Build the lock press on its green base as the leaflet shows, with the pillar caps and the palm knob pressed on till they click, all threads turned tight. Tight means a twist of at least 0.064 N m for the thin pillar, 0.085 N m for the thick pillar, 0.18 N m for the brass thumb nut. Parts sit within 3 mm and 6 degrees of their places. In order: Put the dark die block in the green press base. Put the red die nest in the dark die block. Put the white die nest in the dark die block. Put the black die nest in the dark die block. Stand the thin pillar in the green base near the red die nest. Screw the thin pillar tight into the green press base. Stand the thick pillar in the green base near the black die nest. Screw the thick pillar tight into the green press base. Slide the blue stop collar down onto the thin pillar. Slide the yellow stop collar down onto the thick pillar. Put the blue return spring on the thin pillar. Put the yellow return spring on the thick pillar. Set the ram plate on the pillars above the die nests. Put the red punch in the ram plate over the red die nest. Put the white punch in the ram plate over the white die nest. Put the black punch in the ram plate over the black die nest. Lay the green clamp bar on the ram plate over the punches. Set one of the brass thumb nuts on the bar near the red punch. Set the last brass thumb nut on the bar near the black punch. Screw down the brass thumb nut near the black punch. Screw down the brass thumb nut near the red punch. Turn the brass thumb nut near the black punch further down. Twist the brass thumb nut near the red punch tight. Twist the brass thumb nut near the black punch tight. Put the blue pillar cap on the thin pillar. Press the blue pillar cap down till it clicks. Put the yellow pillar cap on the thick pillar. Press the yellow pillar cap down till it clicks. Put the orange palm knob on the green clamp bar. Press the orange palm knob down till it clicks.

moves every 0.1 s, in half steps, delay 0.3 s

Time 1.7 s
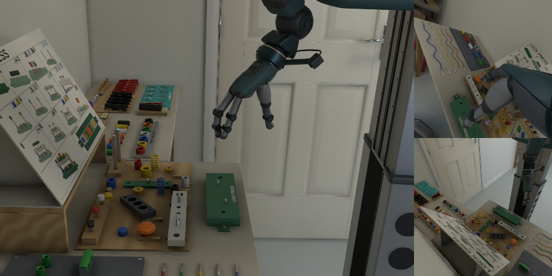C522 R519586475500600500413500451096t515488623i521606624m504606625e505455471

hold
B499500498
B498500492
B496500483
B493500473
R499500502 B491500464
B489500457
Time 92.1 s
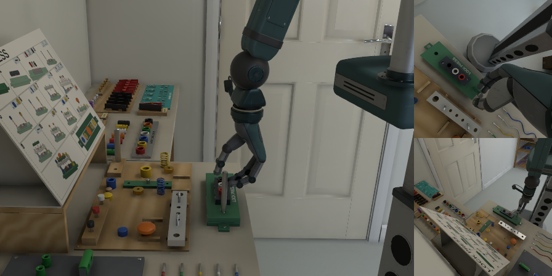C522 R509613475440580497580560504023t515528624i524566626m506566626e556474482

Rt500504500i500494499m500494499
Rt500504500i500493499m500494499
Rt500499500m500494499
Ri500498500m500494499
Ri499502500m500493499
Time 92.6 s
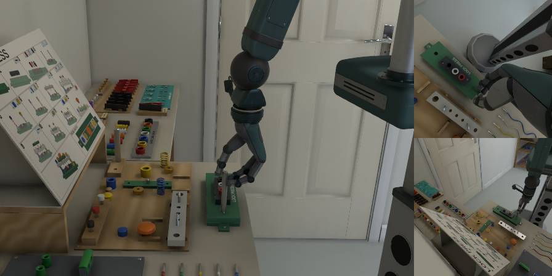C522 R509613475440580497580560504015t515531624i524560625m506561626e556474482

Rm500492499
hold
Rt500502500i500499500m500496498
Rt500509498i500496499m499493496
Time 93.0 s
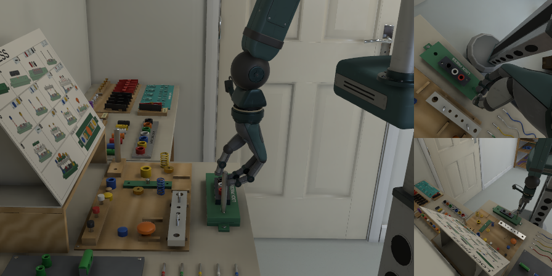C522 R510613475440580497580560504015t515529625i524558625m507559627e556474481

Rt501516496i499493498m499490495
R498498501500506500500t502519494i498491497m499488494
R499500498500528500500m500492496
R499500496500554500500t502517494i498489496
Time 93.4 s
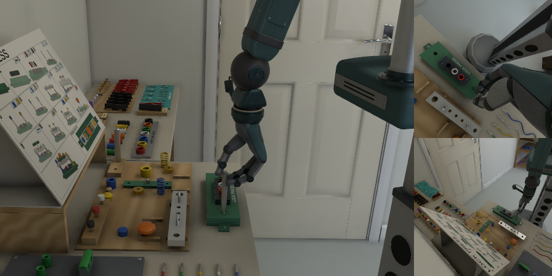C522 R510613475440580497580560504013t515530625i524558625m506558627e556474481

R498500493499584502500
R497500491499604502500
R494500492499612502500
R493500494500614500500
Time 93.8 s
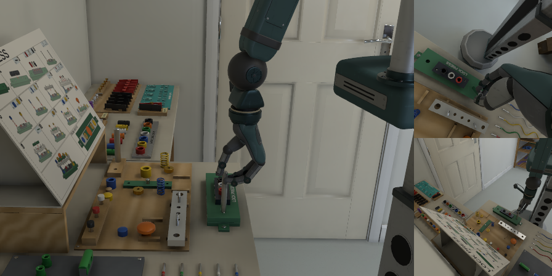C522 R509613475442580514578560482008t515533624i524558625m506554625e555475480

R491500495500614500500
R490500497499614502500
R490500499499614502500
R491500502499614502500m500495498
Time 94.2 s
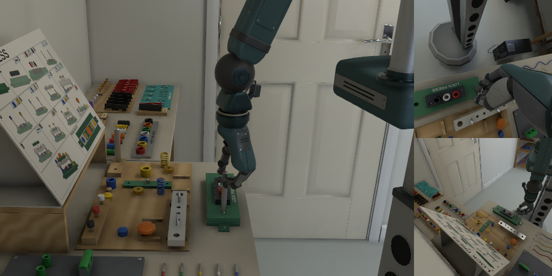C522 R509613474470580552541560431007t515533624i524558625m506553625e554478478

R491500503500614500500
R492500506500614500500
R494500507500614500500i497488495
R495500509499614502500
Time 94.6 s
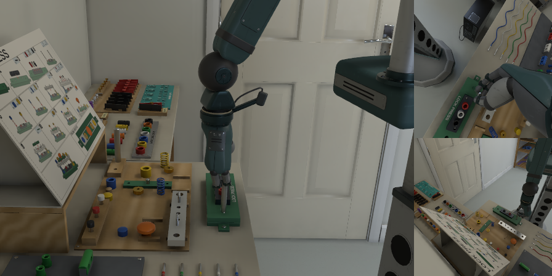C522 R508613475518580557476560424007t515533624i524558625m506553625e551481480

R497500510500614500500
R499500510500614500500
R501500511500614500500t503517494m500496499
R503500509500614500500
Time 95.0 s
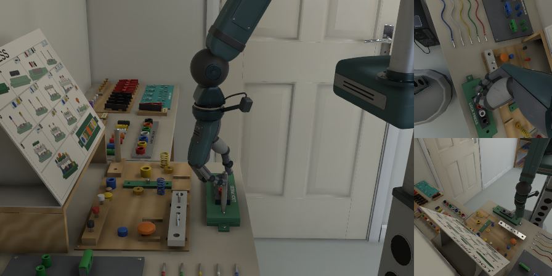C522 R508613475554580525427560466007t515533624i524558625m506553625e549482484

R503500509500614500500
R506500508501612498500
R508500507501612498500
R509500505500614500500
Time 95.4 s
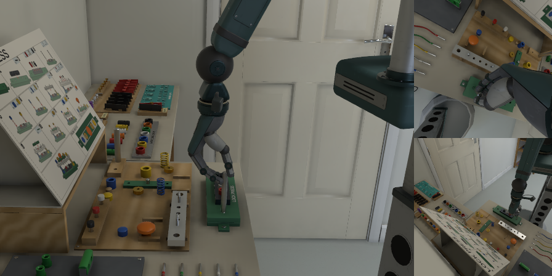C522 R508613476555580476426560531007t515533624i524558625m506553625e550480488

R510500503500614500500i497487495m500498499
R510500501500614500500
R511500499501614498500
R509500497501614498500
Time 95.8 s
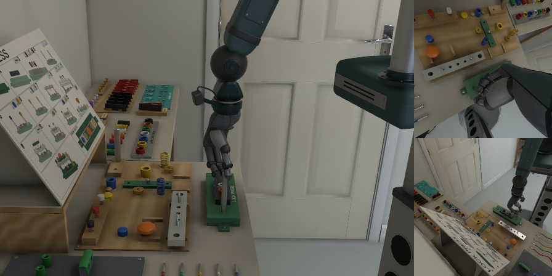C522 R509613476520580443473560575007t515533624i524558625m506553625e552477490

R508500494500614500500
R509498492500612500500
R506500493500596500500
R504500495500574500500
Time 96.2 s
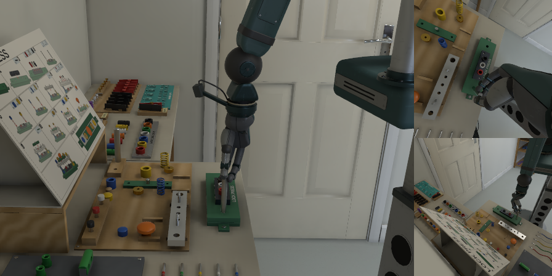C522 R509613476472580447537560571007t515533624i524557625m506553625e554474488

R501500496500542500500
hold
Rt503515495i497488495m500499500
Rt504516495i496487495
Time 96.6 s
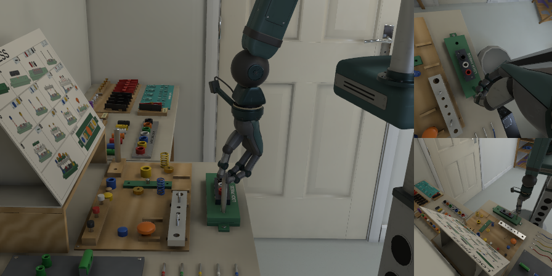C522 R509613475446580474572560535007t515533624i525557625m506553625e555474484

Rt503513496i497490496
Rt501505499i499496499
Rt500499500i501501500m500501500
Rt500497500i501503500m500504500
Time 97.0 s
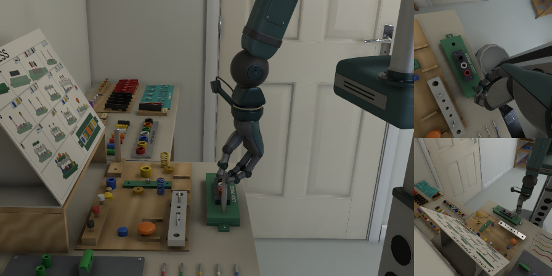C522 R509613475446580475573560533007t515533624i524558625m506553625e555474484

R499498502t500495500i500505500m500506500
Rt500494500i500507500m500513500
Rt500497500i499506500m501513500
Rt501500500i499503500m501511500
Rm500502500
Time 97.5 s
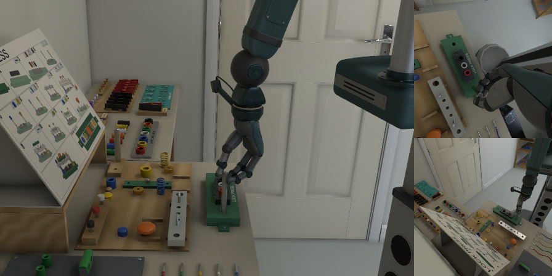C522 R509613475445580475573560533015t515529624i525561625m506557625e555474484

Rm500498500
R500502500500496500500t500501500
R499502502500472500500
R496500505500444500500
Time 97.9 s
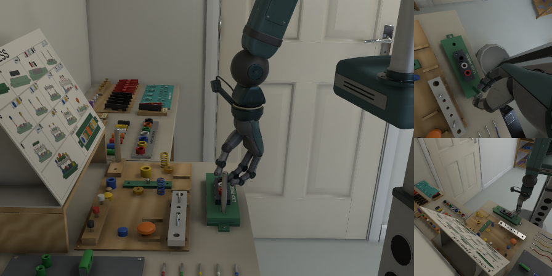C522 R509613475445580475573560533024t515528624i524566625m506568625e556474484

R493498508500418500500
R491498508500398500500
R492500506500388500500
R491500503500386500500
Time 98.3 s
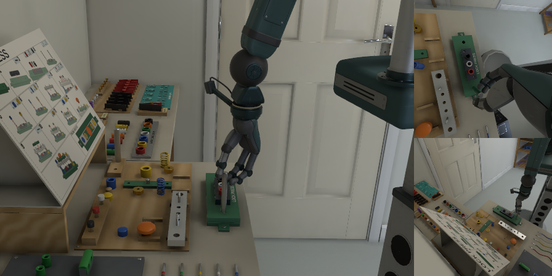C522 R509613475454580461561560552022t515528624i524566625m506566625e555474485

R489500501499386502500
R488500499499386502500
R488500497500386500500
R489500495500386500500
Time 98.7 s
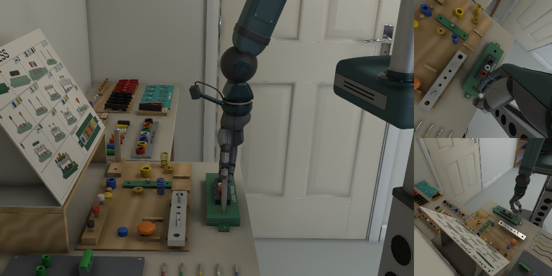C522 R509613476497580440505560580022t515528624i524566625m506566625e554475489

R492500491500386500500
R495500490500386500500
R495498488500386500500
R499500489500386500500
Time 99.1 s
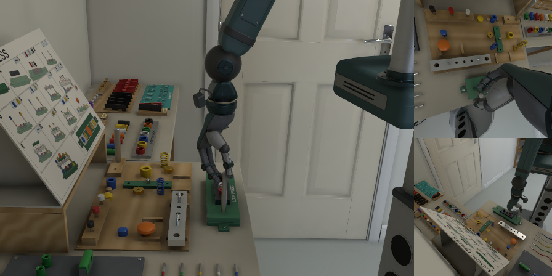C522 R508613476542580457444560557022t515528624i524566625m506566625e551478490

R501500488500386500500
R503500488500386500500
R505500489500386500500
R507500492500386500500
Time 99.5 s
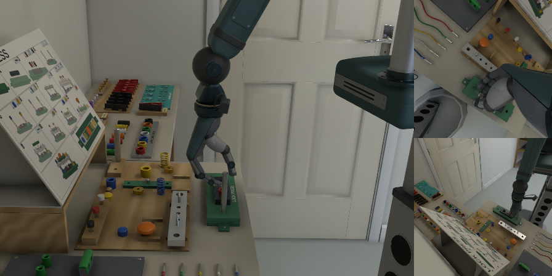C522 R508613475560580502420560497022t515528624i524566625m506566625e549481487

R509500492500386500500
R512500495500388500500
R511500497500388500500
R513498500500386500500
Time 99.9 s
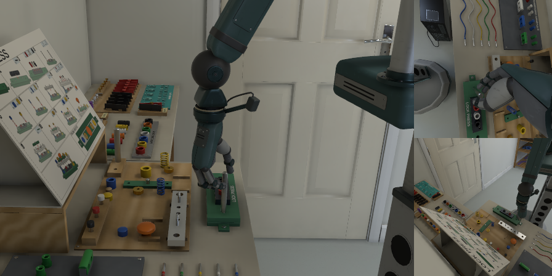C522 R508613475539580546449560439022t515528624i524566625m506566625e550482483

R512498501500386500500
R513500504500386500500
R511500505500386500500
R510500507500386500500
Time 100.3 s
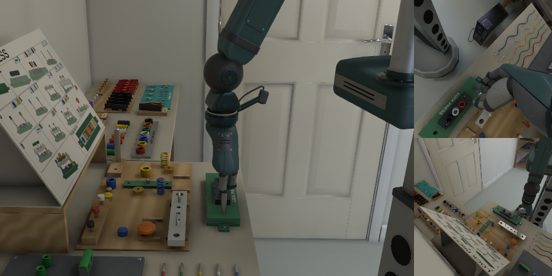C522 R509613474492580560510560421022t515528624i524566625m506566625e552480479

R507500510500386500500
R505500512500390500500
R503500509500406500500
R502500507500428500500
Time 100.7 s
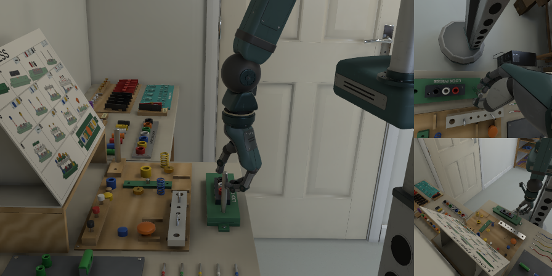C522 R509613475450580534566560455022t515528624i524566625m506566625e555477479

R501498504500458500500
hold
R500500500
hold
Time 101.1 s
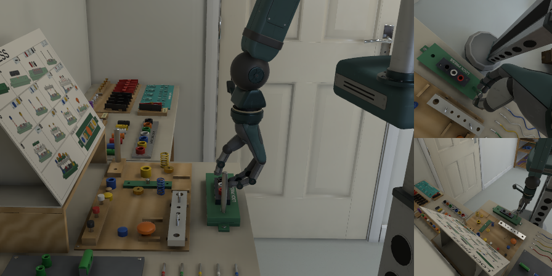C522 R510613475440580499580560501022t515528624i524566625m506566625e556475481

Rt500504500i500495500m500496500
hold
Ri500495500m500496500
Rt500499500i500495500m500496500
Ri500495500m500496500
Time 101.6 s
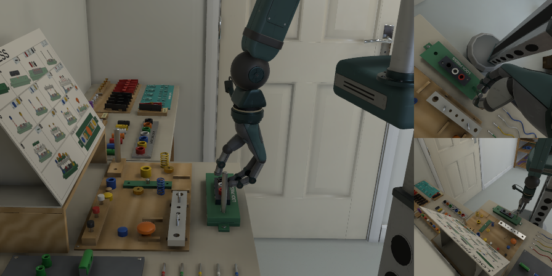C522 R509613475440580497580560503019t515530624i524563625m506564625e556474481

Ri500494500m500496500
Ri500500499m500495500
Rm500495500
Rm500494500
